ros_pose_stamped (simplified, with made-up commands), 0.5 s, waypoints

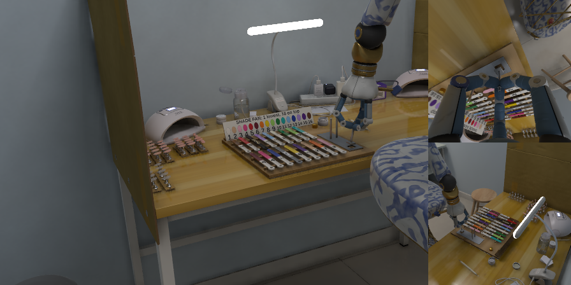R 425 47 66, 9 11 -99, -58 81 4, 1, tips 0 -9 132, 7 4 132, -7 4 132. Base. Camera -647 690 477, 92 -22 -33, -26 -96 -8
pose: {position: {x: 0.4253, y: 0.0471, z: 0.0664}, orientation: {x: -0.304, y: 0.950, z: 0.040, w: 0.059}}
gripper: {position: 0.0010}
thumb: {thumb_x: 0.0000, thumb_y: -0.0094, thumb_z: 0.1321}
index: {index_x: 0.0073, index_y: 0.0044, index_z: 0.1322}
middle: {middle_x: -0.0067, middle_y: 0.0037, middle_z: 0.1317}
base: {forward: 0.0000, left: 0.0000, turn_left: 0.000}

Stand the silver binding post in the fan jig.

pose: {position: {x: 0.4246, y: 0.0450, z: 0.0618}, orientation: {x: -0.287, y: 0.956, z: 0.040, w: 0.054}}
gripper: {position: 0.0000}
thumb: {thumb_x: 0.0000, thumb_y: -0.0053, thumb_z: 0.1291}
index: {index_x: 0.0022, index_y: -0.0006, index_z: 0.1282}
middle: {middle_x: -0.0027, middle_y: 0.0016, middle_z: 0.1287}
base: {forward: 0.0000, left: -0.0001, turn_left: 0.000}
